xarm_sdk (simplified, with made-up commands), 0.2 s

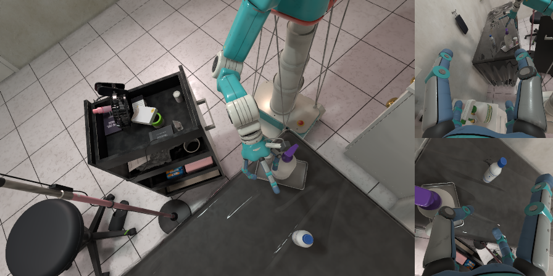R 259 -649 1003, 53 -25 -81, -48 -87 -5, 50, tips 0 -32 123, 96 0 109, 0 32 123, -96 0 109. L 392 88 1246, 20 -89 -41, -89 -34 30, 126, tips 0 73 123, 73 0 123, 0 -73 123, -73 0 123. Camera 328 -808 1677, -38 19 -91, 75 64 -18
right.set_servo_cartesian([258.9, -648.9, 1002.8, -176.8, -36.1, -30.8])
right.set_gripper_position(338)
right.move_thumb(0.0, -31.9, 122.7)
right.move_index(96.0, 0.0, 108.8)
right.move_middle(0.0, 31.7, 123.5)
right.move_ring(-96.0, 0.0, 108.8)
left.set_servo_cartesian([392.1, 87.8, 1245.8, 144.2, -59.5, -37.3])
left.set_gripper_position(850)
left.move_thumb(0.0, 72.7, 123.1)
left.move_index(72.8, 0.0, 123.1)
left.move_middle(0.0, -72.8, 123.1)
left.move_ring(-72.8, 0.0, 123.1)

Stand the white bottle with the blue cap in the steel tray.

right.set_servo_cartesian([308.0, -670.3, 999.5, -178.1, -35.8, -26.5])
right.move_thumb(0.0, -31.1, 122.7)
right.move_index(95.7, 0.0, 109.3)
right.move_middle(0.0, 31.6, 123.5)
right.move_ring(-95.7, 0.0, 109.3)
left.set_servo_cartesian([392.3, 87.9, 1245.4, 144.2, -59.5, -37.3])
